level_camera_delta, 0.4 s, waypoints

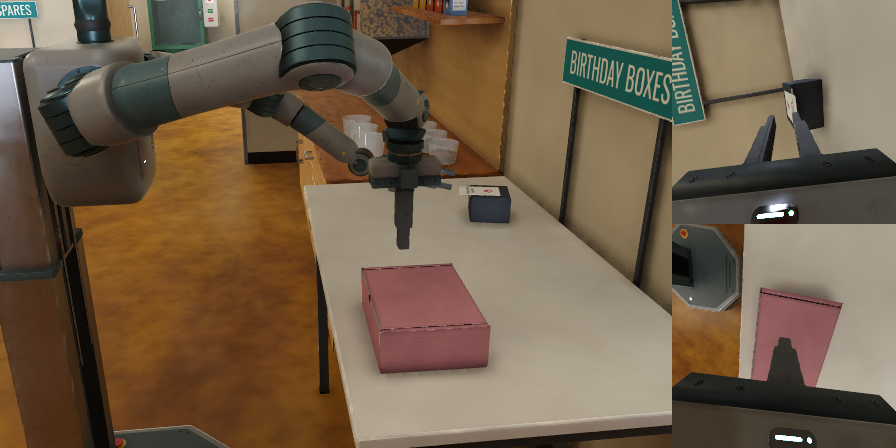R 123 494 1184, 0 100 0, 99 0 12, 0. L 317 566 1815, 97 18 -15, -17 98 3, 31. Base. Camera 1474, -1 36 93, 100 1 0

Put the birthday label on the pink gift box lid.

R500500499500501499500 L535527496499499500500 B500501500
